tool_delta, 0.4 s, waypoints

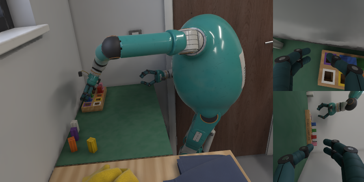R -9 526 1354, -95 -2 -31, 2 -100 0, 23, tips 0 -20 146, 12 19 147, -12 20 147. L -344 505 1114, -55 83 -8, -15 0 99, 37, tips 0 28 145, 12 -27 146, -12 -27 147. Base. Camera 1415, -4 41 91, 100 10 0

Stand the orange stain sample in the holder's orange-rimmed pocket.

R500500500500500500501t500499501i500500500m500500500 L515351509509500486501t500500500i500500500m500501500 B500500500
